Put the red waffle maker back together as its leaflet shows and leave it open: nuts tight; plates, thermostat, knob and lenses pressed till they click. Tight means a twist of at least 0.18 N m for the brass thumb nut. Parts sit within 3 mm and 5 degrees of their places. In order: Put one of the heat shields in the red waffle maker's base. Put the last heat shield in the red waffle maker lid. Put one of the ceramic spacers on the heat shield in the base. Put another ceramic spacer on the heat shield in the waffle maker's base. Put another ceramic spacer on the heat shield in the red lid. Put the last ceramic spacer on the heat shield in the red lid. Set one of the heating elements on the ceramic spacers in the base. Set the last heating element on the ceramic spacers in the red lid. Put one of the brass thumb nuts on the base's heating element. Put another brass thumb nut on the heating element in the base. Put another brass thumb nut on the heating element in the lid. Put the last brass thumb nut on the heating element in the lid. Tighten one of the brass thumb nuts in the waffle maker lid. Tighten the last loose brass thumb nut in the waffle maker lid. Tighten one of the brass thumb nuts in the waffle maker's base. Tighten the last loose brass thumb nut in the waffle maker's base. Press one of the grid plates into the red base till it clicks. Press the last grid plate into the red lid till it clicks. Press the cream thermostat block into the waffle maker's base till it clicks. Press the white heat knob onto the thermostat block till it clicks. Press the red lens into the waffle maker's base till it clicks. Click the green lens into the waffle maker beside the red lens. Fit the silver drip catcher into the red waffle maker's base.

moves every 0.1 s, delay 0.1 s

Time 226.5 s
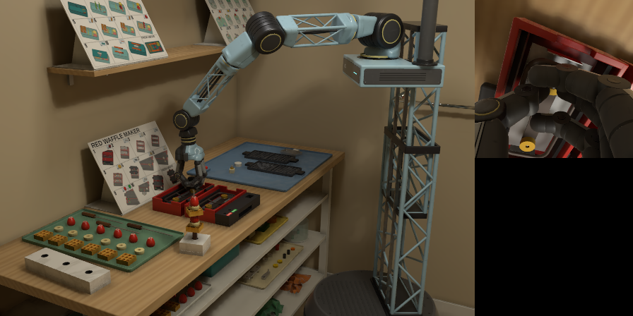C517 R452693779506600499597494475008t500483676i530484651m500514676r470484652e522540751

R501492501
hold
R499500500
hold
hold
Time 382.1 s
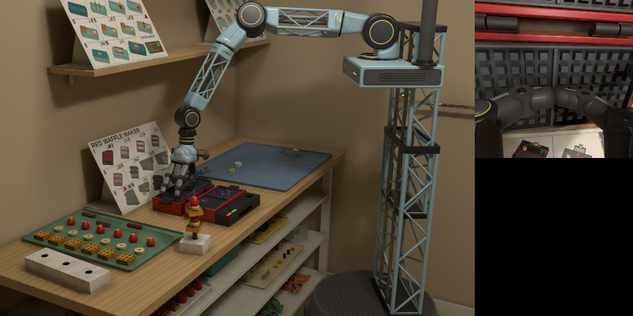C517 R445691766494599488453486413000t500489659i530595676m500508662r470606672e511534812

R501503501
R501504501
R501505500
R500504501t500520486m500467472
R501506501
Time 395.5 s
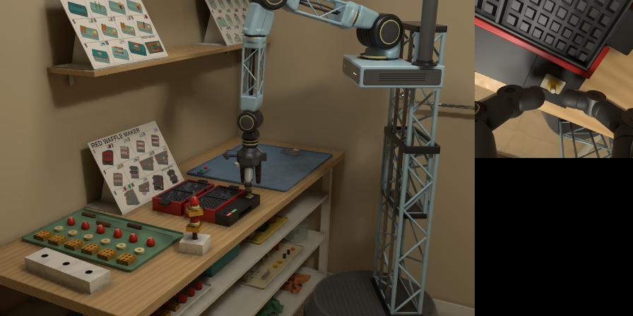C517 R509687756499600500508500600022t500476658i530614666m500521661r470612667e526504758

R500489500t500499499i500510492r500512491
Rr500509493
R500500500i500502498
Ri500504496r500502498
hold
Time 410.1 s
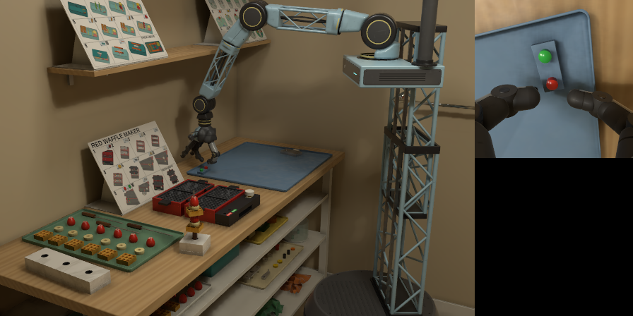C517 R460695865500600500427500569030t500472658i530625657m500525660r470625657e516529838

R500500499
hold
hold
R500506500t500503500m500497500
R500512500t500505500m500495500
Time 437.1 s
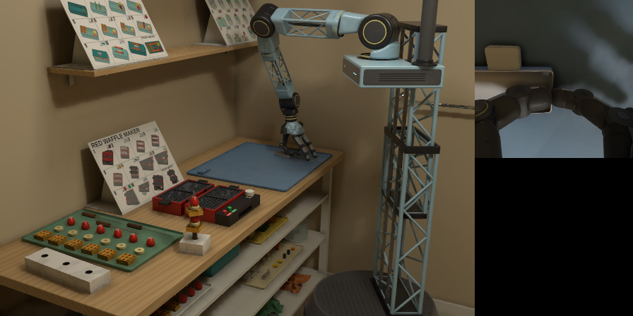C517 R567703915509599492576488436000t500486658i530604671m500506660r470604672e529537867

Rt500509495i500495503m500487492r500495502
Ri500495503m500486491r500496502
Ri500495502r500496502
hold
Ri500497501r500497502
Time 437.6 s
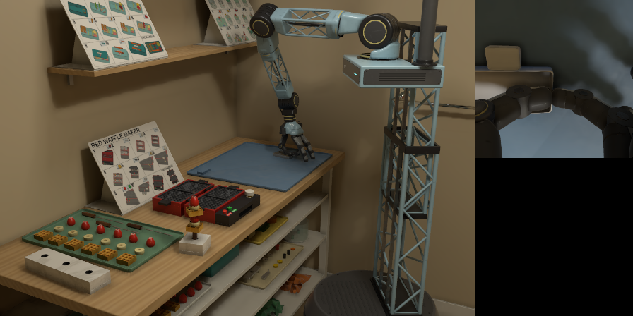C517 R566703915509599492576488436000t500487658i530596676m500506660r470596675e529537867

R501501500
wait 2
R500500500t500505498m500493496
Rt500500499m500499500r500501500
R500499500t500499500m500501500
hold
R500497500t500498500m500502500
R500495500t500497500i500510495m500506500r500509495
R500489501t500494500i500519489m500509500r500515491
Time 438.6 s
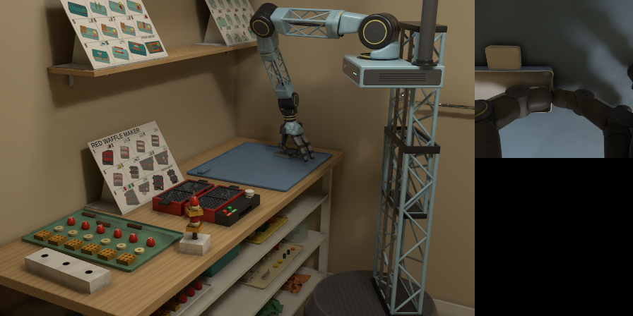C517 R566702915509599492576488436000t500485658i530595676m500507660r470596676e529536867

R500483505498500501500t500491500i500520488m500511500r500517490
R498480517493500506500t500489500i500518488m500511500r500516489
R496481530487500511500t500488500i500511492m500512500r500514490
R496488538483500514500t500488500i500507494m500512500r500510492
R496497537482500515500t500488502m500511500r500506495
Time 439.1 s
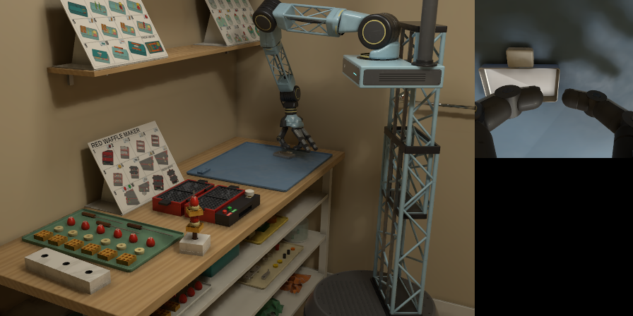C517 R565694923500598481577488438028t500472658i530621660m500523660r470620661e538532880

R498506525487500511500t500493501i500503498
R499511513493500506500t500497500
R498509503t500501499r500501499
Rt500501499
Ri500502498
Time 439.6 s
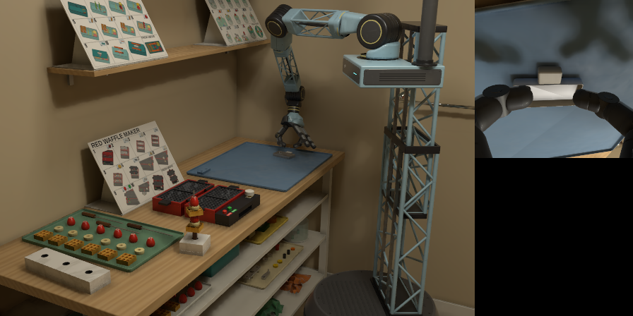C517 R564696931488593466579488440044t500465658i530623659m500532660r470624657e547539891

R501500500
R501501500
R501507501
R502513503500499500500
R502516503
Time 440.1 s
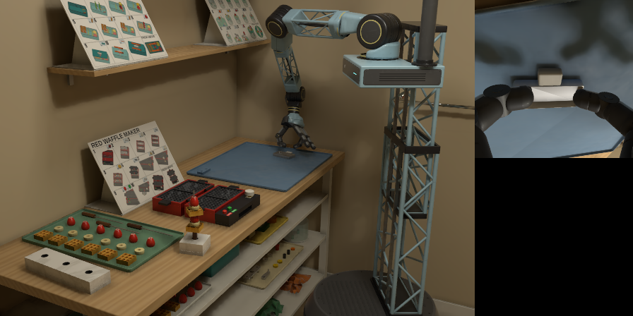C517 R564698932488593466579488440044t500465658i530623659m500532660r470625657e548541892

R501515501
R500510499
hold
hold
hold
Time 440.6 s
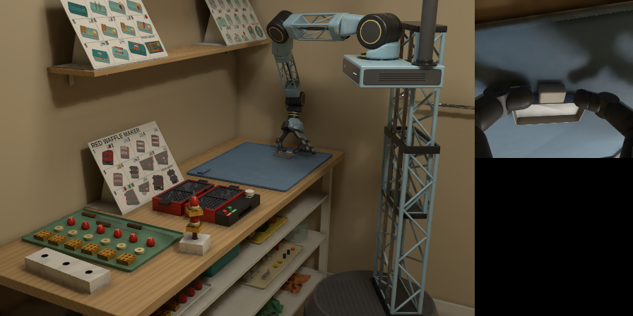C517 R564703932488593466579488440044t500465658i530623659m500532660r470625657e549545893

Rt500505500i500502498m500496499
Rt500507500m500495499
Rm500495500
Rt500504500m500495500
Rt500503500m500495500
Rm500495500
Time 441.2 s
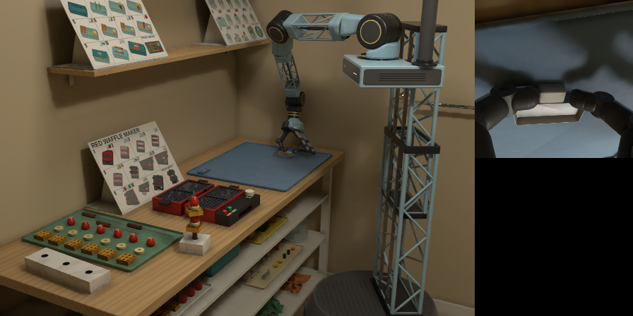C517 R564703932488593466579488440030t500472658i530622659m500525660r470625657e549545893

Rt500503500m500495500
Rt500503500m500495500
Rt500499500m500499500
Rt500501499i500501499m500495498r500497502
Rt500503498i500500499m500494497r500496504
Ri500499500r500495504
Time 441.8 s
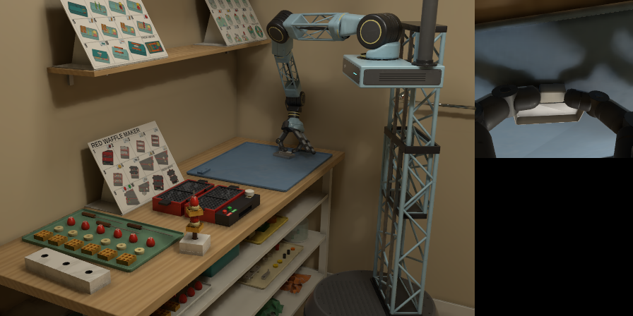C517 R564703932488593466579488440025t500473658i530621661m500521660r470622659e549545893

hold
Rt500504499i500502498r500497503
Rm500494498r500497502
Rt500505498i500504497m500493497r500497503
Ri500503497m500492497
Rt500506497i500503498m500491496r500498502
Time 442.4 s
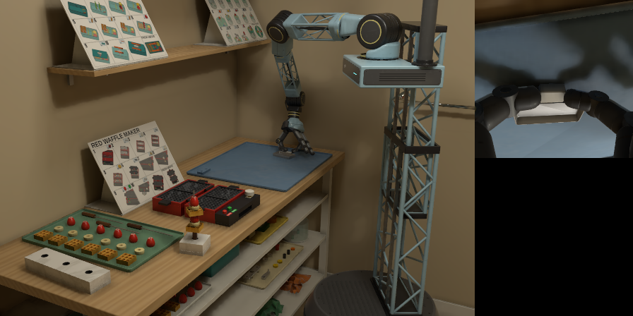C517 R564703932488593466579488440025t500473658i530617664m500521660r470617663e549545893

Rm500490496r500501499
Rt500507497i500494504m500489495r500499500
Rm500488495r500498501
Rt500508497i500493505r500498501
Rt500508496i500492505m500487494r500501500
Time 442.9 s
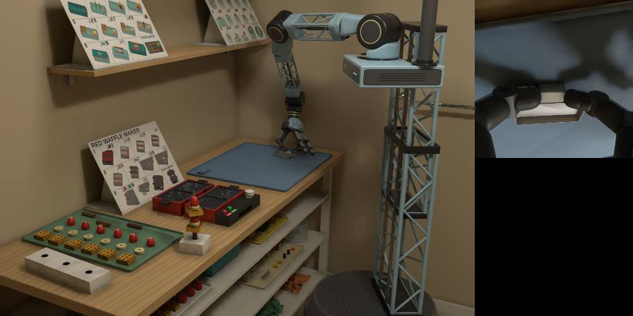C517 R564703932488593466579488440024t500474658i530613666m500521660r470610669e549545893

Rt500509496i500492505m500486494r500502498
Ri500493504m500485493
Rt500510496i500493504r500498501
Rt500510495i500494503m500484492r500493504
Rt500511495i500496502m500483492
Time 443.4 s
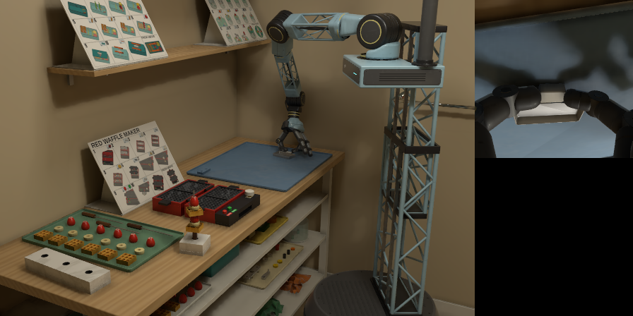C517 R564703932488593466579488440024t500474658i530602673m500521660r470609669e549545893

Ri500499500m500482491
Ri500502499r500497501
Rt500512494i500503499m500481490r500499500
Rt500513494i500503498m500480490r500501499
Rm500480489
Rt500514493m500479489
hold
Rm500477488
Rt500515492i500499501m500477487r500499501
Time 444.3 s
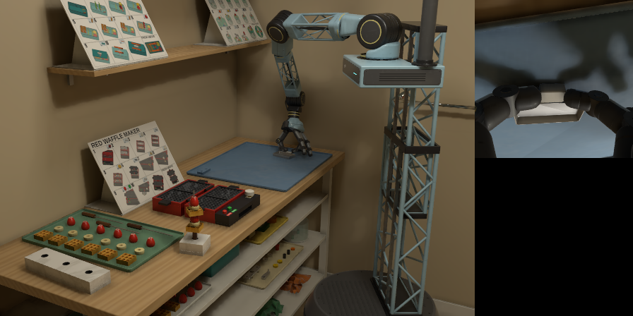C517 R564703932488593466579488440024t500474658i530602672m500521660r470602673e549545893

hold
Rt500516492i500498501m500476486r500498501
hold
Rt500517491i500498501m500474485r500498501
hold
Ri500498501m500473484r500498501
hold
Rt500518490i500497502m500472483r500497501
Ri500512493r500513493
Ri500518489r500518489
Ri500517488r500517488
Ri500516487r500516487
Ri500512490r500511491
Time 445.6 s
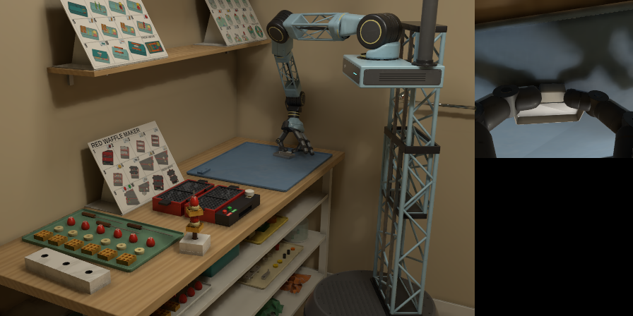C517 R564703932488593466579488440024t500474658i530617663m500521660r470617663e549545893

Ri500506495r500506495
Ri500502498r500502498
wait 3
R500499500
R500495500
R500486500
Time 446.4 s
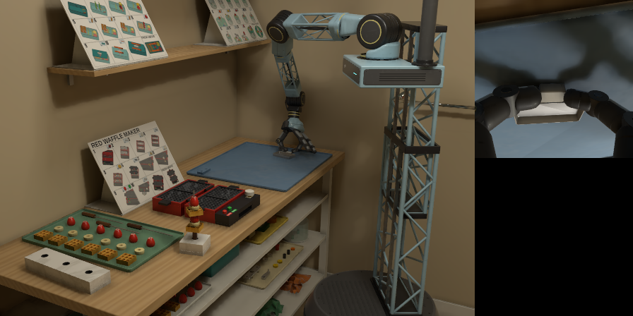C517 R564703932488593466579488440024t500474658i530626655m500521660r470626655e549544893

R499475497
R498466483501503500500
R496464466501506499500
R493471449501508499500
R492481439501510498500
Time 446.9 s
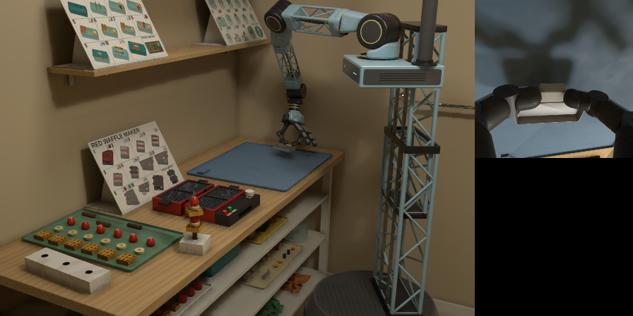C517 R563689923486594468576489436024t500474658i530626655m500521660r470626655e543526886

R492491434501511498500
R491495432501511498500
R491498432501511497500
R492499432501511497500
R491500433501511498500
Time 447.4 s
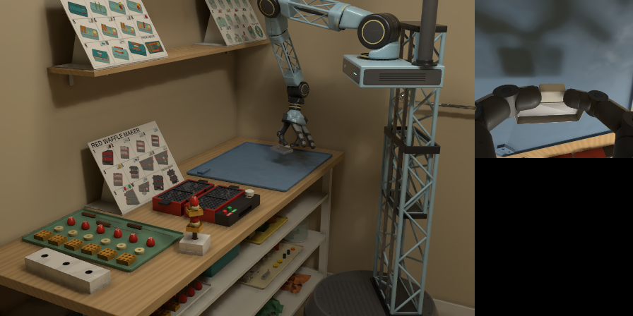C517 R559685890484595474561489422024t500474659i530626655m500521660r470626655e535514871

R492499433501511498500
R491499433500511497500
R491500432500511497500
R491500432500511498500
R492500433501511498500
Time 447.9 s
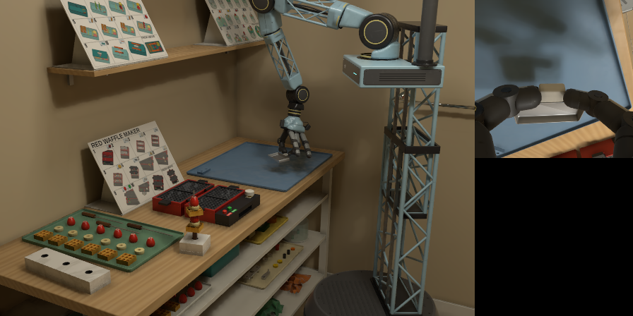C517 R554685855483596479543488411024t500474659i530626655m500521660r470626655e525512851

R492500433501511498500
R491500433501511498500
R490499433500511498500
R491499433500511497500
R491500432500511497500e493496437
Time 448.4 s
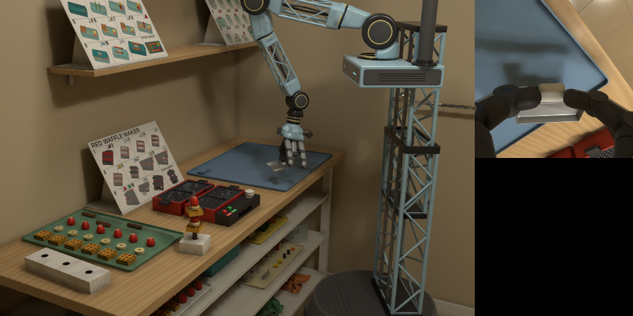C517 R549685821484597484524488404024t500474659i530626655m500521660r470626655e516512820

R491500432500511498500e496495437
R491500433500511498500e500494438
R491499433500511498500e504492440
R490499433500511498500e507490442
R490499433500511497500e511491443
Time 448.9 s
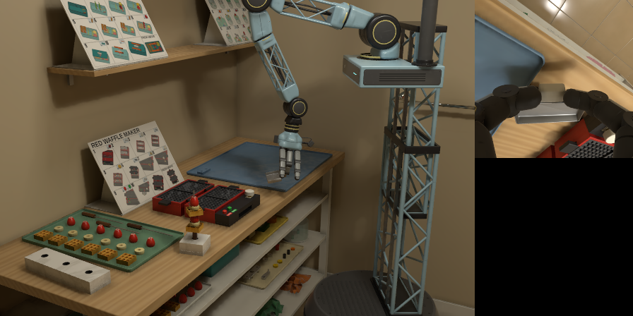C517 R545685787485598488503488401024t500474659i530626655m500521660r470626655e516509788

R491500433500511497500e513491444
R491500433499511498500e516493445
R491500433499511498500e518492448
R491499433499511497500e520492451
R491499433499511497500e522493451
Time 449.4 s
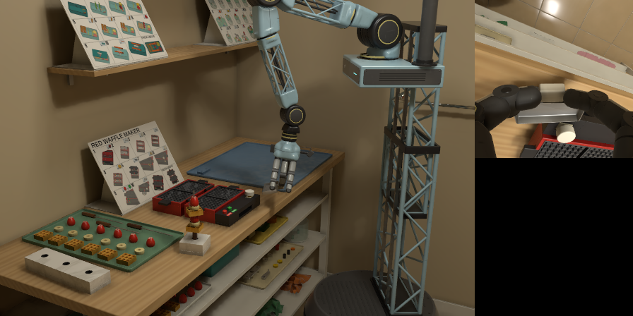C517 R540685752488599490482488402024t500474659i530626655m500521660r470626655e525504760

R489499434499511498500e524494451
R483500436499511498500e524496456
R476501444499511498500e521499464
R470512472499507499500e505511484
R469522499e490523503
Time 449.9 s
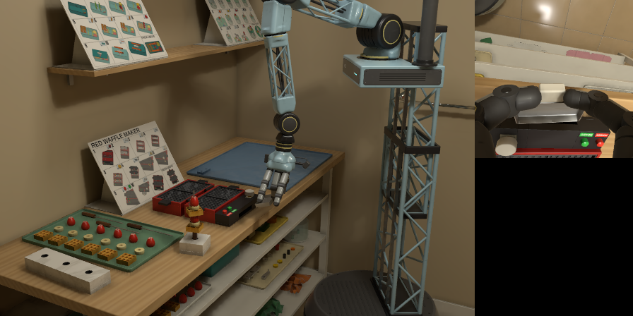C517 R531686721490599491463488408024t500474659i530626655m500521660r470626655e535504739

R479528511e483528512
R491524507499500500500e487525509
R500514501e494515503
Re497505503
hold
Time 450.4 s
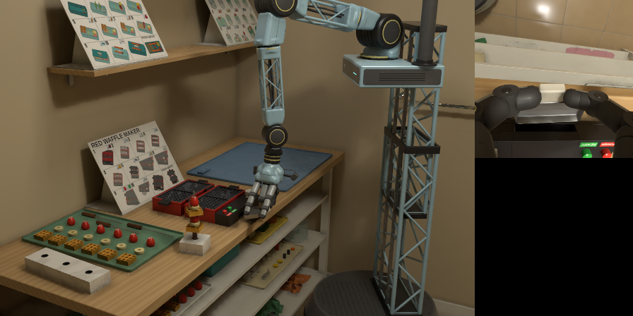C517 R525697723491599491462488408024t500474659i530626655m500521660r470626655e530514742

hold
R500500501
R498499501
R496499503501501500500
R495498503
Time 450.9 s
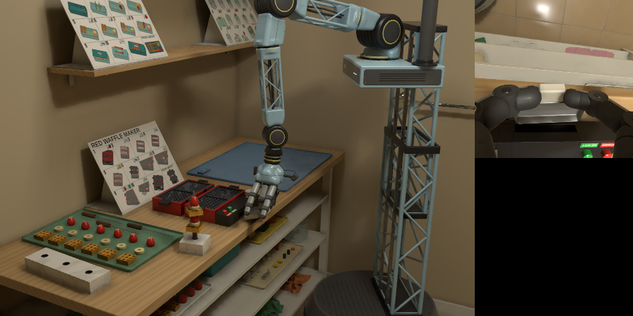C517 R524696723491599490462488408024t500474659i530626655m500521660r470626655e530513743

R495499503
R495498503
R496497503
R498496502
R499497501500500501500
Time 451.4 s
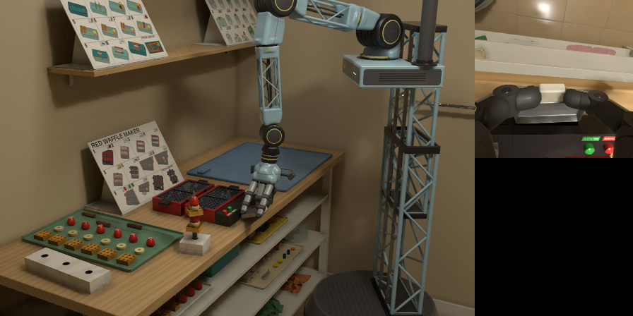C517 R521695725491599491461488409024t500474659i530626655m500521660r470626655e530512743

R500499502501500503500
R500502502503500505500
R500504502504500507500e512504478
R501505502504500508500e512506478
R500505504504500508500e513507477
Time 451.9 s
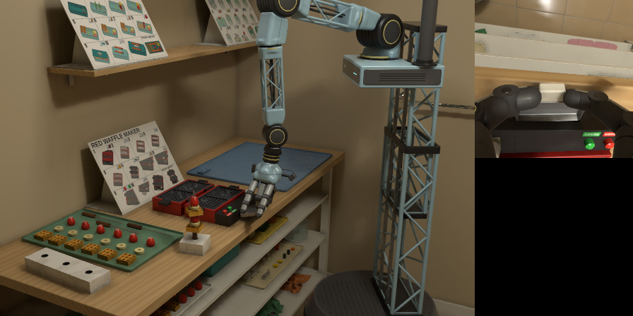C517 R521696725483598495462489408024t500474659i530626655m500521660r470626655e534514737

R499504503503500507500e514507477
R498504503503501506500
R496504502503503506500
R495504502503503506500
R496504502502503505500
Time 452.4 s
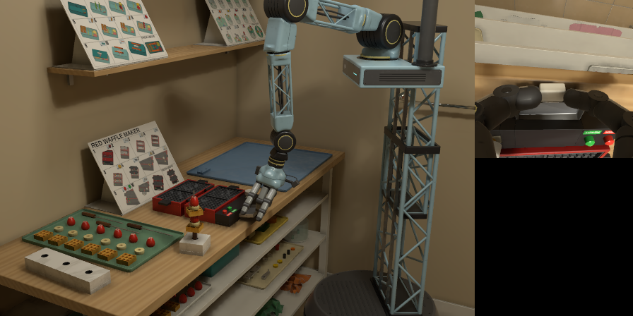C517 R520698726473596500462489408024t500474659i530626655m500521661r470626655e540517726

R495503502502503504500
R494502502502503503500
R495501502501503503500
R495501501501503503500
R494501502
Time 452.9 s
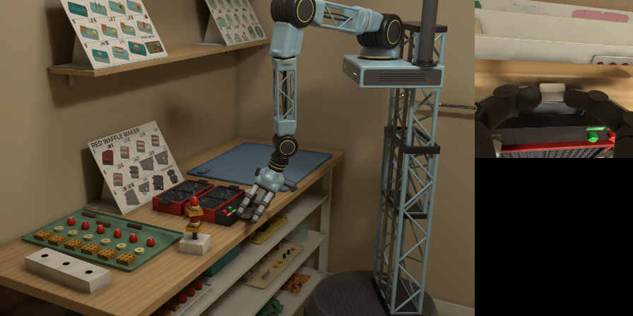C517 R517700726467594504458489410024t500474659i530626655m500521661r470626655e544520721

R495501502501502502500
R495501502
R495501502
R495500503
R495500503
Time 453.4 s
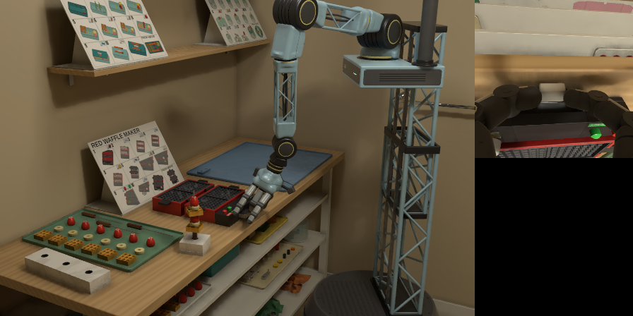C517 R514700727465594506456489411024t500474659i530626655m500521661r470626655e545521720

R494500503
R494500503
R494500503
R495500503
R495500504
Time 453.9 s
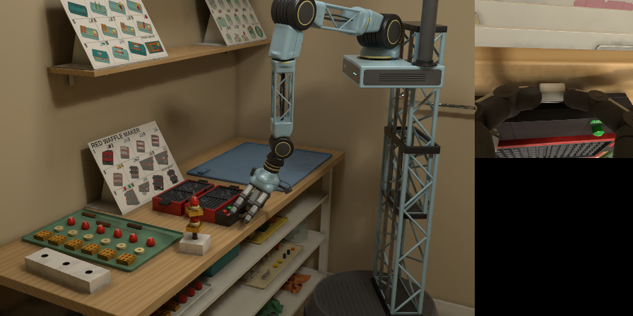C517 R512700729465594506456489411024t500474659i530626655m500521661r470626655e544521721

R495500504
R494500503
R495500503
R495500503
R495500503
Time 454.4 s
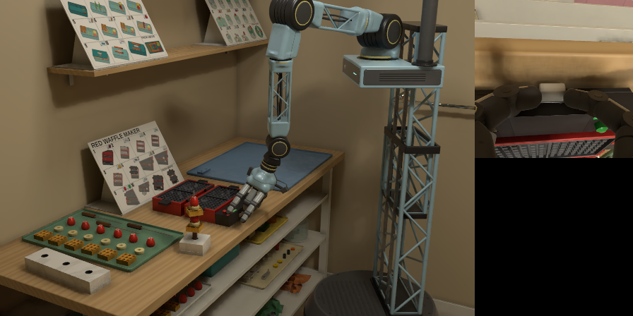C517 R509700730465594506456489411024t500474659i530626655m500521661r470626655e542521723

R495500503
hold
R500500500
hold
hold
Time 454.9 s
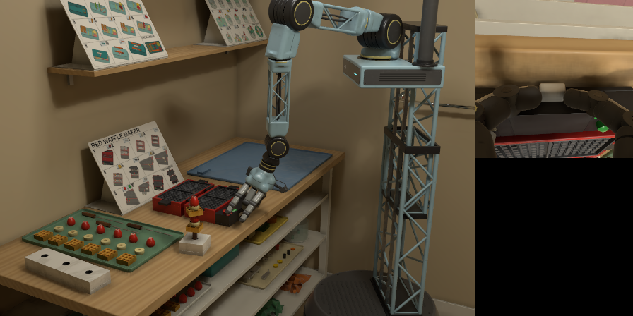C517 R508700731465594506456489411024t500474659i530626655m500521661r470626655e542521723

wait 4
R498499501
R496500502500499500500
R496500502
hold
R496499502
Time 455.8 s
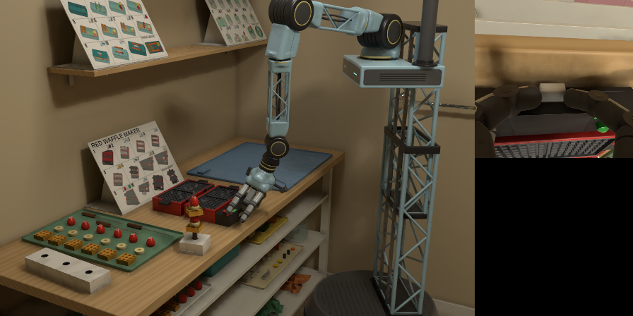C517 R508701731465594506457489411024t500474659i530626655m500521661r470626655e542521723

hold
R500500500500500500500
hold
hold
hold
hold
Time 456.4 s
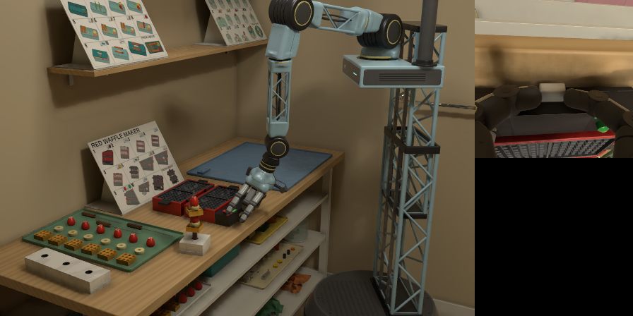C517 R508701731465594506456489411024t500474659i530626655m500521661r470626655e542521723

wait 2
R498499501
R496499502
R495500502
hold
R500500500
R500499500
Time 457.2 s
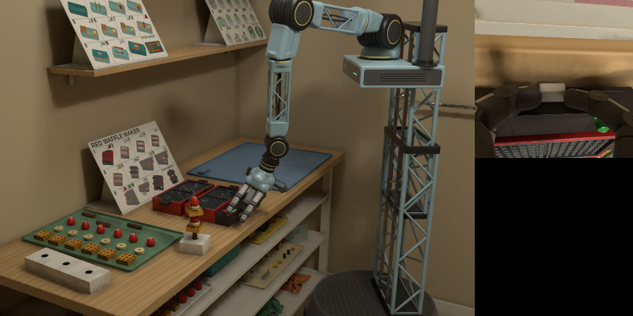C517 R508700731465594506456489411024t500474659i530626655m500521661r470626655e542521723

hold
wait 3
Rt500512494m500481490
R500500500t500503499m500495498
R501500500t500499500m500501500
hold
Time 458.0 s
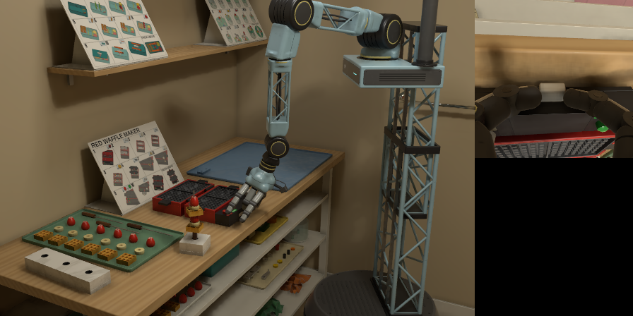C517 R508700731465594506456489411024t500474659i530626655m500521661r470626655e542521723

Rt500498500
R501499499m500502500
R502500499t500496500m500505500
R503498499t500494500i500499501m500508500r500499501
R507491497t500491500m500510499
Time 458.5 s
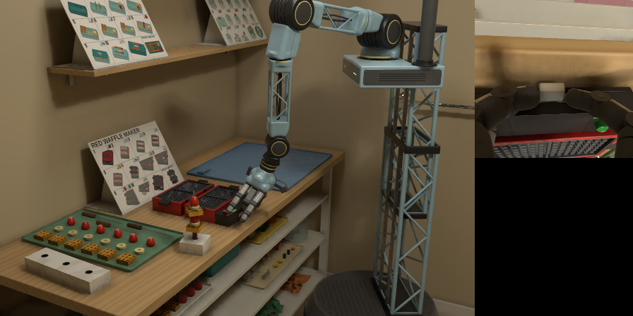C517 R509700730465594506456489411033t500470658i530626655m500526661r470626655e543521722

R511481494i500499502m500509499
R514468492
R514457492t500498499r500500501
R512451493500500499500
R510449495500500497500
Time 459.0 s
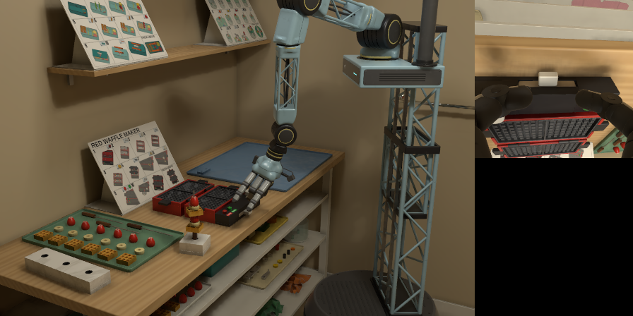C517 R516683727465594505457489410048t500464658i530625657m500535660r470625656e551504720

R508449495500500495500
R507449495499501493500
R507449495499501492500
R507451496499500491500
R506461496499500491500
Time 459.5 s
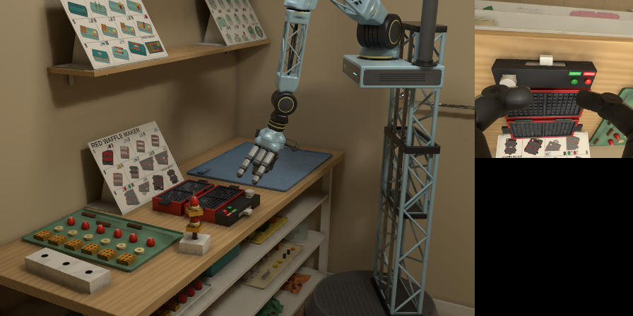C517 R520658724476597503456492411048t500464657i530625657m500535660r470625657e563478724

R504473498500500493500
R501486499
hold
hold
hold
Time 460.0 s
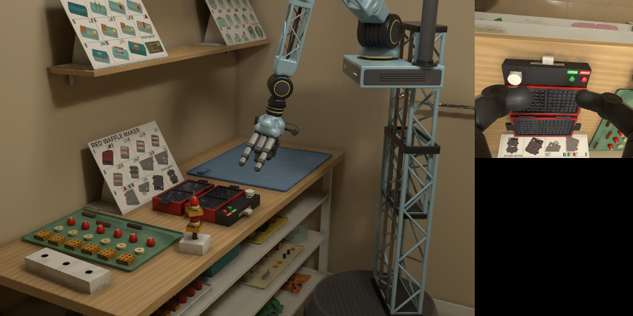C517 R521650724482598503456494411048t500464657i530625657m500535660r470625657e567472725

hold
hold
hold
hold
hold
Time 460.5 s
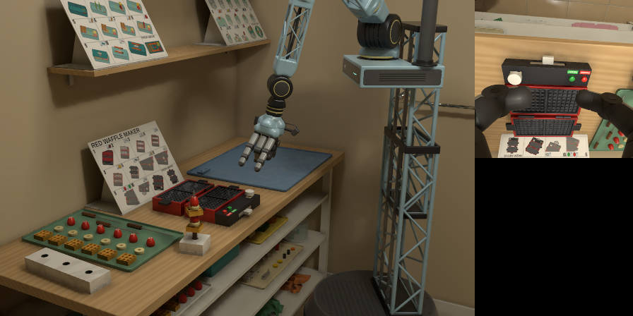C517 R521650724482598503455495411048t500464657i530625657m500535660r470625657e567472725

hold
hold
hold
hold
hold
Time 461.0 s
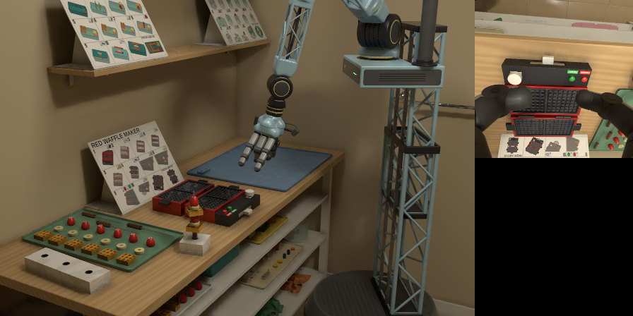C517 R521650724482598503455495411048t500464657i530625657m500535660r470625657e567472725

done
